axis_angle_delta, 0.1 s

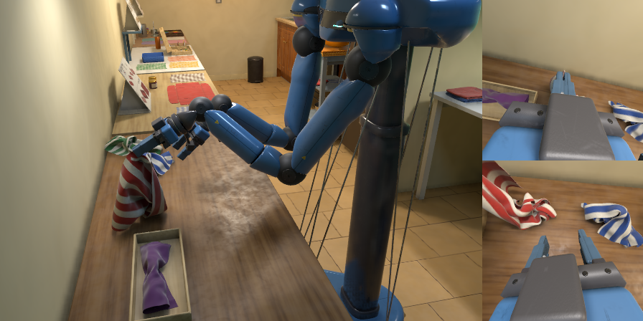R 563 -176 969, 71 0 -71, 18 -97 18, 60. L 689 33 1071, 88 6 -48, 7 -100 0, 2. Base. Camera 600 1163 1540, -17 -89 -42, -98 20 -2

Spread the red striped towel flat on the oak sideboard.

right position: 0.0 0.0 0.0; rotation: 0.92 -0.10 -0.39 0.1
left position: -2.2 -0.7 4.0; rotation: -0.01 -0.91 -0.41 4.9; gripper: 0.0
base: 0.0 0.0 0.0
